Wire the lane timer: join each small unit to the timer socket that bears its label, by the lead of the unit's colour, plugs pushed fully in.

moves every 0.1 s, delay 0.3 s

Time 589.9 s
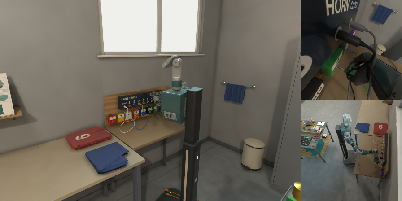C516 R523673751478594527579501562009t515534624i524557626m506558625r490543556l478542551e581590693

R500496500501501501500
R499493500502501501500
R498493501503500502500
R497495501504500503500
R497496502504500503500
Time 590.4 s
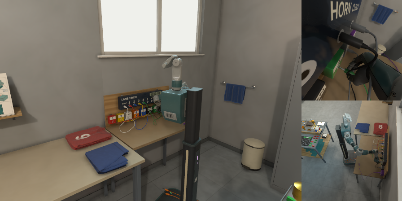C516 R523672751477593528579501561009t515534624i524557625m506558625r490543556l478542551e581590693

R496497502
R496498502
R496498502
hold
hold
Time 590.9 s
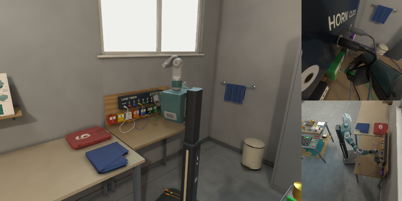C516 R522670753475591532579501561008t514534624i524556625m506558625r490543556l478542551e582590693

hold
R499499500
hold
R500499499
R500499498
hold
R499498499
hold
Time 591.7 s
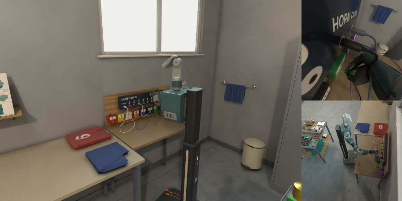C516 R521670753474591532579501561008t514534624i524556625m506558625r490543556l478542551e581590693

R499500500
hold
R499501500
hold
R499502501
R499501501
